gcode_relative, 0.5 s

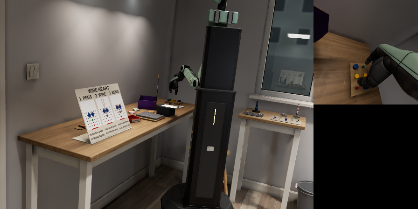R 661 220 109, -1 -1 -100, 85 52 -2, 37, tips 20 16 149, 20 94 150, 8 52 89, -13 48 80. Base. Camera -2255 495 581, 98 -4 -20, -3 -100 9

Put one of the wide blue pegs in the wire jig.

G91 G1 X15.2 Y28.5 Z-44.1 A-0.2 B-0.1 C0.8 S21.0
M100 (thumb) 0.1 9.0 -0.5
M100 (index) 0.7 -9.0 -0.4
